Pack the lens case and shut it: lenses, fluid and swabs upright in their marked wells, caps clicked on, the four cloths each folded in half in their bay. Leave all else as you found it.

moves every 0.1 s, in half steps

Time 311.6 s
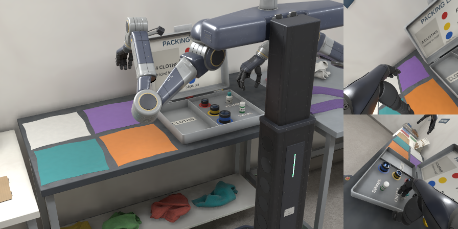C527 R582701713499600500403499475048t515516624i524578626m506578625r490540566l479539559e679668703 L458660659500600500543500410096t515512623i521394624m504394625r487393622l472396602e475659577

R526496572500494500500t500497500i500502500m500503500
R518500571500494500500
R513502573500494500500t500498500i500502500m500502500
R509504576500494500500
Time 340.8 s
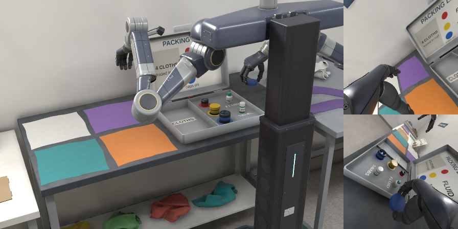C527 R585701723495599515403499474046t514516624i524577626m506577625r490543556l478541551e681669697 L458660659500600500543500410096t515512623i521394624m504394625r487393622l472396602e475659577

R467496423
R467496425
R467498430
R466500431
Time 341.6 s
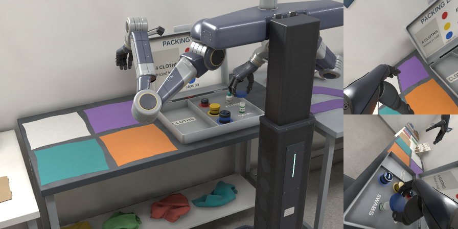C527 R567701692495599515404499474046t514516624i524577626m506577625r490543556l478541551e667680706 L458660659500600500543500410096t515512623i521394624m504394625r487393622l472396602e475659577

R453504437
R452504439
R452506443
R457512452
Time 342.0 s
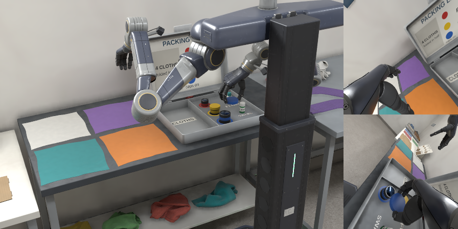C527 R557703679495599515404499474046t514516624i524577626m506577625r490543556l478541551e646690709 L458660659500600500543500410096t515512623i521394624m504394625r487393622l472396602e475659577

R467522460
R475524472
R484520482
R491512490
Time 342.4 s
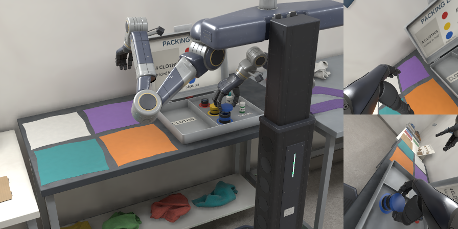C527 R551708674495599515403499474046t514516624i524577626m506577625r490543556l478541551e638694707 L458660659500600500543500410096t515512623i521394624m504394625r487393622l472396602e475659577

hold
R503500499
Rt503524495i498487498
hold
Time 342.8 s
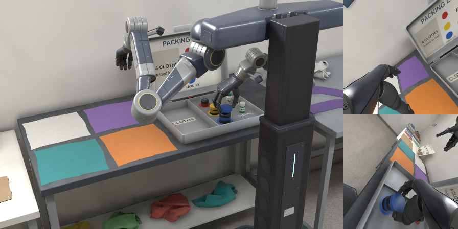C527 R551708673495599515404499474046t515516625i524577626m506577625r490543556l478541551e638694706 L458660659500600500543500410096t515512623i521394624m504394625r487393622l472396602e475659577

hold
Rt503525494i498486497
R502500501
R501500503t502526494
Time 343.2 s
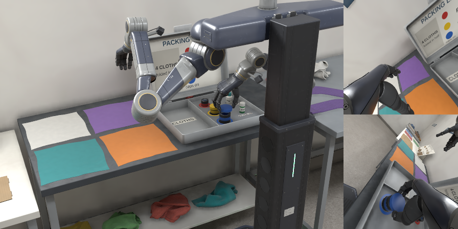C527 R551708674495599515404499474046t516516624i523577625m506577625r490543556l478541551e638694707 L458660659500600500543500410096t515512623i521394624m504394625r487393622l472396602e475659577

R502500501t501527493i498485497m500488497
Rt501528493
hold
hold
R499502497
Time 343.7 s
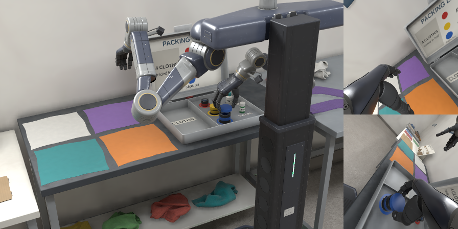C527 R551708674495599515404499474046t515516624i523577625m506577625r490543556l478541551e638694707 L458660659500600500543500410096t515512623i521394624m504394625r487393622l472396602e475659577

R497506497t501526494
R499508497
R501508498
R502508501t501525495i499486498m500489498
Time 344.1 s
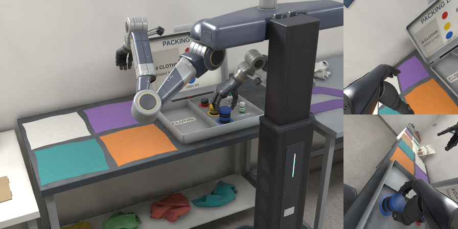C527 R550710673495599515404499474046t515516624i523577625m506577625r490543556l478541551e638694706 L458660659500600500543500410096t515512623i521394624m504394625r487393622l472396602e475659577

R503508499
R503506499
R503504499t501524495i499487497
R503504499t501523495m500489497
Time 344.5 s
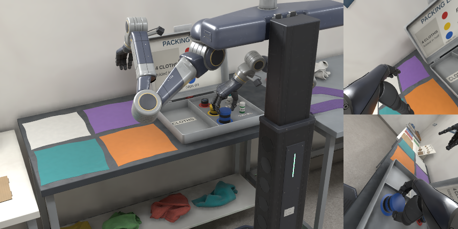C527 R550711673495599515404499474046t514516624i524577625m506577625r490543556l478541551e639694707 L458660659500600500543500410096t515512623i521394624m504394625r487393622l472396602e475659577

R503504499i499488498
R503504499
R503506499t502525495i498487498
R503506499
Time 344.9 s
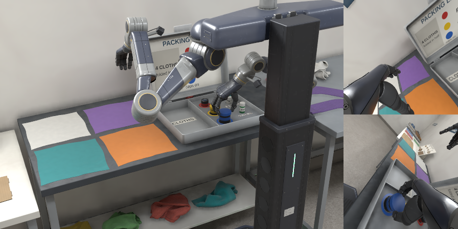C527 R550713673495599515404499474046t514516624i524577625m506577625r490543556l478541551e640694707 L458660659500600500543500410096t515512623i521394624m504394625r487393622l472396602e475659577

R503506499i498486498m500488497
R503504499
R502504501t502526494
R502506501
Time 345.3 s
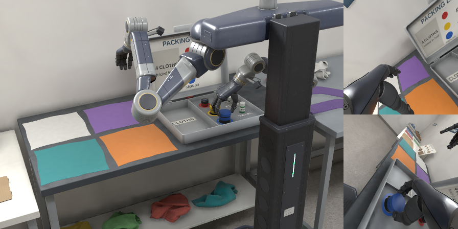C527 R550714673494599515404498474046t514516624i523577625m506577625r490543556l478541551e641693708 L458660659500600500543500410096t515512623i521394624m504394625r487393622l472396602e475659577

R503506499
R503508499
R503510499
R503500499500500500500
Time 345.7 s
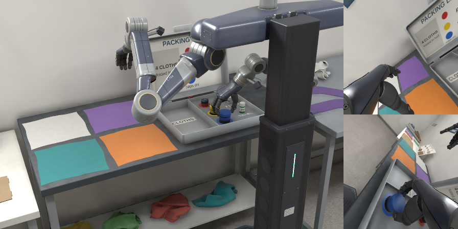C527 R550714673494599515404498474046t514516624i523577625m506577625r490543556l478541551e641693708 L458660659500600500543500410096t515512623i521394624m504394625r487393622l472396602e475659577

hold
hold
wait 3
Rt504530493i499484497m500486496
R502500501501500498500t506543485i498477494m500479493
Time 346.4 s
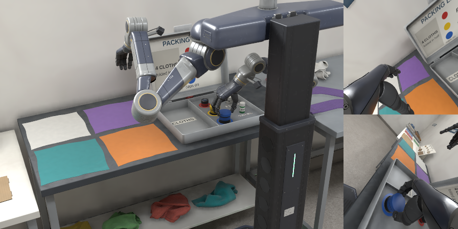C527 R550714673494599515403498474046t514516624i524577625m506577625r490543556l478541551e641693708 L458660659500600500543500410096t515512623i521394624m504394625r487393622l472396602e475659577

Rt506547482i498475493m500477492
R503502499t506548481i497473493m499476492
R504504500
Ri497474493m499477492
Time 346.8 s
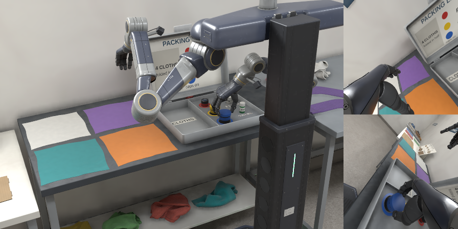C527 R550714673495599515404499474045t515517624i524577625m506577625r490543556l478541551e641693708 L458660659500600500543500410096t515512623i521394624m504394625r487393622l472396602e475659577

R503506499t505544484i497475494m500478493
R503508499t505541486i498477494m500480493
R503508499t504538488i498479495m500482494
R503510499t504535490i498480496m500483495
R503512499t504534490i498481496m500484495
Rt504533491i498482496m500484496
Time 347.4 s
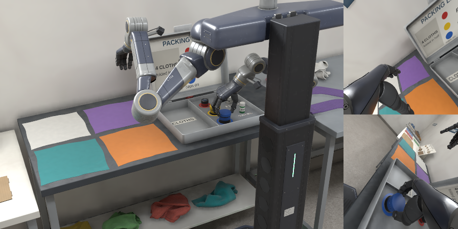C527 R550714673494599515403498474045t514516624i524577625m507577625r490543556l478541551e641693708 L458660659500600500543500410096t515512623i521394624m504394625r487393622l472396602e475659577

R504514500
Rt505537489i497480496m499482495
R504516500t505539487i497479495m499481494
Rt506541487i497478495m499480494
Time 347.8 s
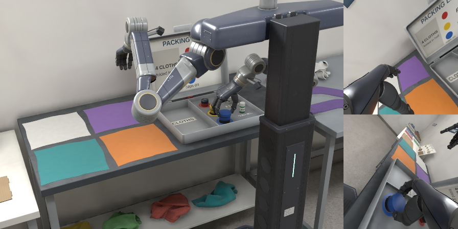C527 R550714673494599515404498474045t514517624i523577625m506577625r490543556l478541551e641693708 L458660659500600500543500410096t515512623i521394624m504394625r487393622l472396602e475659577

R502516501t505542485i498478495m500479493
Rt506544485i499477495
hold
hold
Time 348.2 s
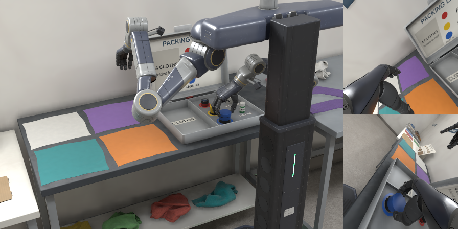C527 R550714673494599515403498474045t513517624i525576625m507576625r490543556l478541551e641693708 L458660659500600500543500410096t515512623i521394624m504394625r487393622l472396602e475659577

R502512501t505542486i497478495m499480494
R504508500t505539488i497480496m499482495
R504504500t505537489i498481496m499483495
R502500501t505535490i498482496
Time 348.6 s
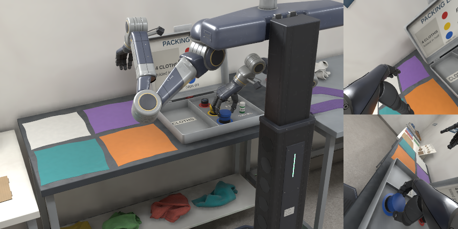C527 R550714673494599515403498474045t513517624i524577625m506577625r490543556l478541551e641693708 L458660659500600500543500410096t515512623i521394624m504394625r487393622l472396602e475659577

R502498501t504534490m500484495
R504496500t504533491i498483497
R503494499
R503494499t503532492m500485496
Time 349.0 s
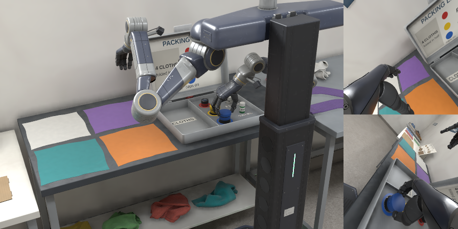C527 R550713673495599515403499474045t515516624i524577625m506576625r490543556l478541551e640693708 L458660659500600500543500410096t515512623i521394624m504394625r487393622l472396602e475659577

Rt502532492
hold
hold
R503502499
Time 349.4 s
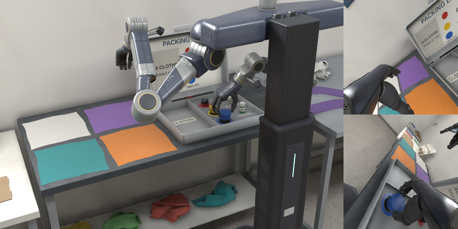C527 R550713673495599515404499474046t514516624i524577625m506577625r490543556l478541551e640693708 L458660659500600500543500410096t515512623i521394624m504394625r487393622l472396602e475659577

R503504499
Rt502531492i498484497
Rt501524495i498488498m500489497
Rt500508499i499496499m500496499
Rt500499500i500501500m500501500
Rt500498500i500502500m500502500
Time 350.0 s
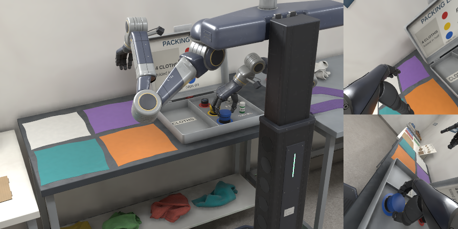C527 R550714673495599515403499474048t514515624i524578625m506578625r490543556l478541551e640693708 L458660659500600500543500410096t515512623i521394624m504394625r487393622l472396602e475659577

Rt500497500i500503500m500503500
Ri500503500m500503500
Rt500494500i500506500m500506500r500499501l500499501
Rt501493500i500507500m500507500r500499502l501498503
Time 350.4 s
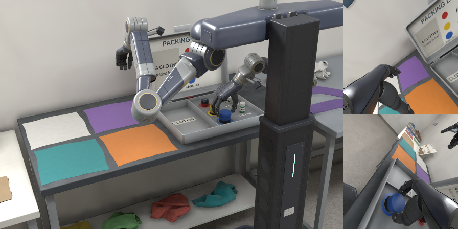C527 R550714673495599515403499474055t514512625i524582625m506582625r490543556l478541551e640693708 L458660659500600500543500410096t515512623i521394624m504394625r487393622l472396602e475659577

Rt501495500i500505500m500505500r500498506l500498505
Rr500499504
Rr500497504
Rr500498503l500500502
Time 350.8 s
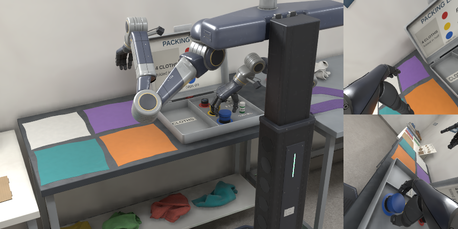C527 R550714673495599515403499474065t515507625i524586625m506586625r490540561l478539556e640693708 L458660659500600500543500410096t515512623i521394624m504394625r487393622l472396602e475659577

Rt500501500r500499503
Rl501500502
Rr500500502
Rr500500502l501500502
Rr500501501l500500502
R503496499r500501501
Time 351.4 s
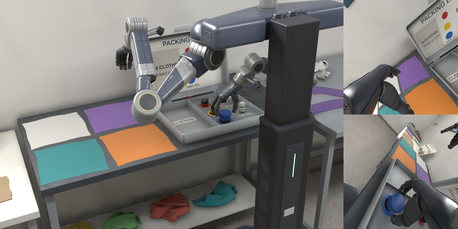C527 R550714673495599515403499474064t515507625i524586625m506586625r491539565l479539559e640693708 L458660659500600500543500410096t515512623i521394624m504394625r487393622l472396602e475659577

R503482499 L501498503502500496500
R503468499 L497498507504500491500t500499500i500501500r500501500
R504462500500498500500 L495500513506498485500m500501500
R506462502498498499500i499500500m500499500 L493500517506498481500r500501500l500501500
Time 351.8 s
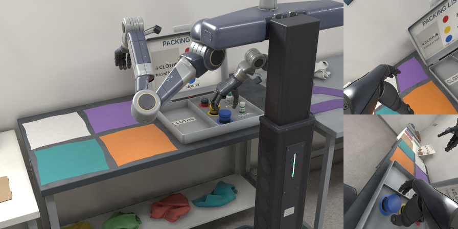C527 R550708673495599515404499473064t515507625i524586625m506586625r491540566l479539560e637695707 L457660661507600503544500410096t515511623i521396624m504394625r488394622l472396602e474660579

R513472514498498499500i500499500 L492500518507498479500
R524482530496496500500 L491498520509498478500m500501500r500501500l500501501
R538486549496496500500t500505500i500497500m500498500r499500499l500500499 L494498524509498478500l500502501
R549488560496496498500t500501500i500499500m500499500r499500500l501500500 L494498524509498478500t500499501i500501501m500502500r500501500
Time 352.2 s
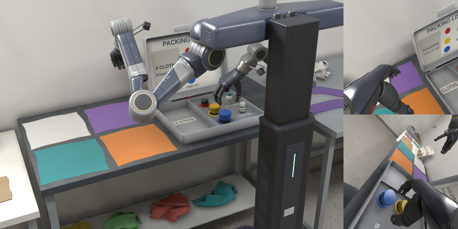C527 R555703680495599512404498471063t515508625i524585625m506585625r490540566l479539560e643692709 L455660666524597509545497411096t515511623i521395624m504395625r488395622l472397603e472662583

R554490568496496498500t500505500i499497500m500497500l500500499e583466494 L494500524508498477500m500501500l500500501
R554492573494496498500t500499500i499500500m500500499l500500501 L494500524508498477500i500502501m500502500r500501500l500501501
R555496575494496498500i500501500m500501500 L494502524509498478500m500501500l500500501
R553496575496496498500i500501500m500501500 L496502524509498478500t500499500r500501500e496508516
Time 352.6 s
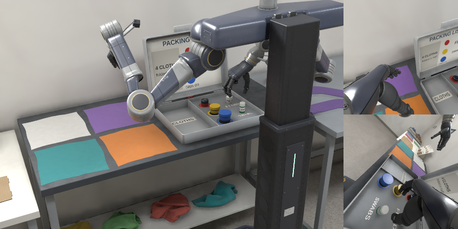C527 R566701696496600508405499468059t515510625i523584625m506584625r490540566l478539560e662683706 L454660672541590516545495411096t515510624i521397625m504397625r488396622l472399604e470664588

R547498570496496498500 L496500524509498478500r500501500
R542500565496496498500l501500500 L496502524508498477500t500498501r500501500
R539500567496496498500 L495502526508496477500t500499500i500501500m500501500r500501500
R538500568496496498500t500501500 L497502527509496478500m500502500r500501500
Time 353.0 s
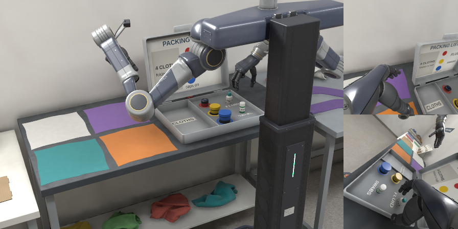C527 R576701712496600505406498465061t515509625i523585625m506585625r490540566l479539560e670678703 L453660678556580522546492411096t515508624i521398625m504397625r488397622l472400605e469666592

R540502569498496499500i500499500 L499502528509498478500t500499500i500501500r500501500
R542502570498496499500 L499502528509498478500t500498500m500501500r500501500l500499500
R539502571499496497500 L498502525508498477500t500499500i500501500m500501500r500501500
R535504571499496497500m500499500 L500502526508498477500i500501500m500501500r500502500
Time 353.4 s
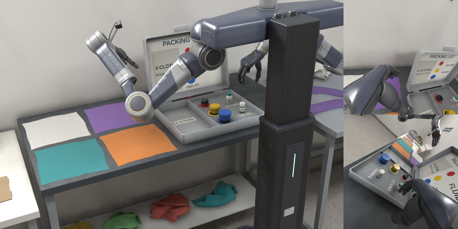C527 R584701728497600503407498462060t515510625i523584625m506585625r490540566l479539560e672675704 L453661684569567528545490411093t515506624i521399625m504399625r488398622l472400604e468669597

R532504572496496498500 L499502528509498478500i500501500r500501500e499512517
R526504572496496498500 L499504528510498476500t500499500i500501500m500502500r500501500l500501500e501512518
R519504569498496499500 L501504529508498475500m500501500r500501500
R511504566498496499500t500501500 L500504530508496477500t500498500r500502500l499500500
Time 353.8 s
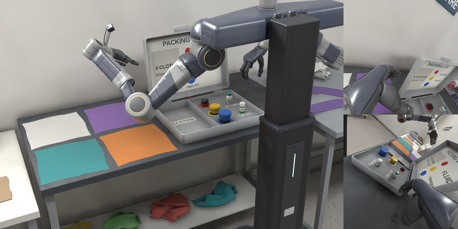C527 R590702744498600500409498459059t515510625i523584625m506584625r490540566l479539560e671671711 L453661691579551533545488411090t516506624i521401625m504400625r488400622l472401605e468672601

R500506561499496497500e477476544 L501504529509496478500i500501500m500501500l500500501
R491506557499496497500e472476547 L501504529509498478500t499498500r500502500l500501501
R482508558i500499500e466482544 L504502532509498478500i500502500m500502500
R477510555e461486540 L508504534508498477500i500502500m500503500r500502500l500502501
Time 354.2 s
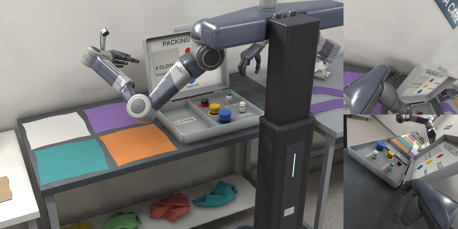C527 R588704758499600499410498457058t515511625i523584625m506584625r490540566l479539560e664666720 L453661699586535537544486411087t515504624i521402626m504401625r488402621l472401605e469676606

R474516556m500499500e458488539 L509504534508498477500t500499500
R473520558502500501500e451488538 L512506533509498478500t500498500i500502500m500502500r500502500l500502501
R471522559e447488538 L513506536510498476500
R472524560e442486539 L513506536508498477500t500498500i500499500r500502500
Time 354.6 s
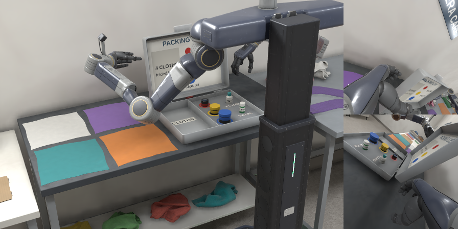C527 R581708771499600499410498457058t515511625i523583625m506583625r490540566l479539560e654663729 L456662707590516540542484411083t515502624i521405626m504404625r488404621l472403606e472680612

R475522554e443486532 L512504533507498479500i500501500m500501500
R478518547 L511502526507498483500t500498500i501500500l500501500
R486514533 L510502517505498489500t500500501i500502500m500502500
R491508520 L506500511503498493500m500501500
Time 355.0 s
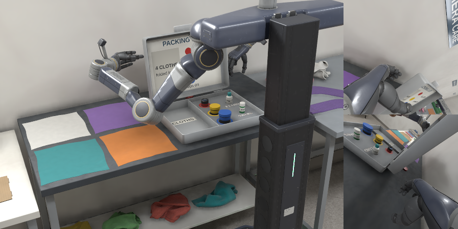C527 R576713782499600499410498457058t515511625i523583625m506583625r490540566l479539560e643661735 L457663714591502541541483411080t515500624i521405626m504405625r488405621l472405607e474683616

R496502509 L505498504t500501500l500501501
Ll501502501
L502498496500500500500l501501501
Ll500499500
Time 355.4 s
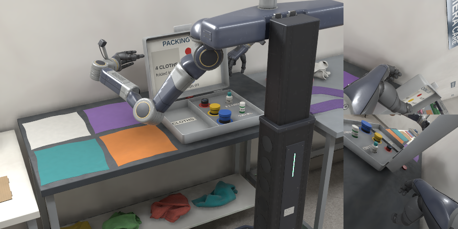C527 R575713783499600499410498457058t515511625i523583625m506583625r490540566l479539560e641660735 L458662715591500542541483411080t515501624i521406626m504405625r488405621l473406607e474684616

hold
hold
L503500499
R502500496
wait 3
L507498503t500499500i500501500m500501500r500501500
